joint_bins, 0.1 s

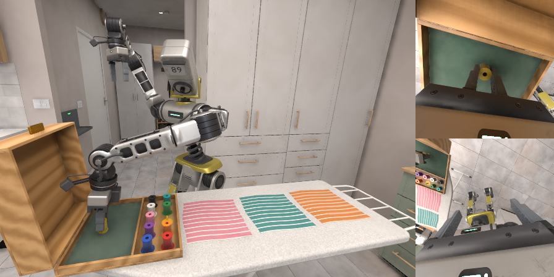R joints 163 25 -118 82 -28 109 -129, 316 -129 1338, 0 0 -100, 0 -100 0, 110. L joints 97 35 -112 76 100 -66 5, 556 203 915, 11 -8 -99, -56 -83 0, 25. Torso joints 420. Base. Camera 708 748 1310, -72 -64 -26, -67 74 2

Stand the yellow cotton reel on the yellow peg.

128 128 128 128 128 128 128 255 131 128 126 129 130 128 128 47 128 128 128 128
